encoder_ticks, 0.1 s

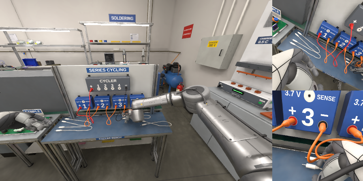R joints 89 33 -98 82 -141 41 -60, 737 34 786, 19 44 -88, 98 -17 12, 10, tips 17 32 122, 18 70 124, 7 47 81, -11 43 71. L joints 58 120 -68 122 -49 37 -122, 463 344 1030, 6 -81 -58, -76 -41 50, 11, tips 17 -32 122, 18 -70 124, 6 -47 80, -11 -44 71. Torso joints 610. Base. Camera 146 -5 1341, 90 -7 -44, -8 -100 0
3059,2421,929,2981,441,2514,1370,10,17,32,122,18,70,124,7,47,81,-11,43,71,2709,3410,1269,3430,1493,2472,655,11,17,-32,122,18,-70,124,6,-47,80,-11,-44,71,610,0,0,2048

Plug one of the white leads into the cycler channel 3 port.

3058,2410,928,2959,450,2509,1363,10,16,32,122,18,70,124,7,47,80,-11,43,71,2709,3409,1269,3430,1493,2473,654,10,16,-31,122,18,-70,124,6,-47,80,-11,-44,70,610,0,0,2048
